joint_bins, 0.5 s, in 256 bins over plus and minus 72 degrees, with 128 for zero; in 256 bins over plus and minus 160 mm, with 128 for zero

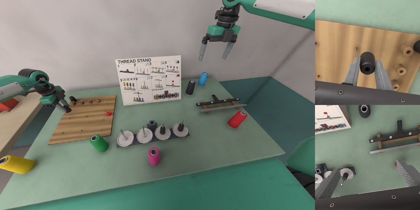R joints 131 51 -115 91 115 -98 36, 585 -351 1102, 0 0 -100, 0 -100 0, 110. L joints 98 62 -106 87 -86 80 -68, 624 463 844, 2 0 -100, 100 -3 2, 28. Torso joints 528. Base. Camera 133 -12 1318, 66 -11 -74, -16 -99 0

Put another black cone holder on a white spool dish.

128 128 128 128 128 128 128 255 136 126 130 157 129 135 148 0 128 128 128 128
